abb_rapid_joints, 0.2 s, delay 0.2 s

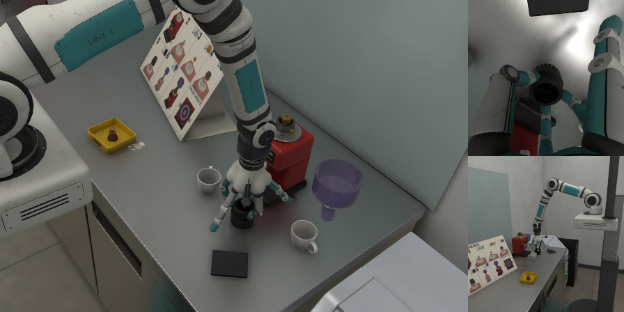R joints 5 62 97 0 21 -88, 569 -44 51, 0 0 -100, 14 99 0, 48, tips 0 -30 146, 106 -34 135, 19 26 146, -19 27 146, -108 -35 134. Torso joints 882. Base. Camera -45 -662 975, 50 56 -66, 79 -60 9
MoveAbsJ [5.1,62.3,97.1,0.5,20.7,-87.6], vmax, fine, tool0;
g_MoveTo 47.7;
Set_thumb [0.0,-30.2,145.9];
Set_index [105.8,-34.3,135.5];
Set_middle [18.7,26.0,146.1];
Set_ring [-19.4,26.9,146.2];
Set_little [-107.7,-35.0,133.7];
Set_torso [881.5];
Set_base [0.0,0.0,0.0];

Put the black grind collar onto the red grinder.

MoveAbsJ [5.1,59.2,99.1,0.3,21.8,-88.5], vmax, fine, tool0;
g_MoveTo 33.1;
Set_thumb [0.0,-3.4,131.5];
Set_index [99.8,-32.2,139.6];
Set_middle [4.1,6.5,134.6];
Set_ring [-4.7,6.2,134.6];
Set_little [-98.8,-31.9,140.3];
Set_base [0.0,0.1,0.0];
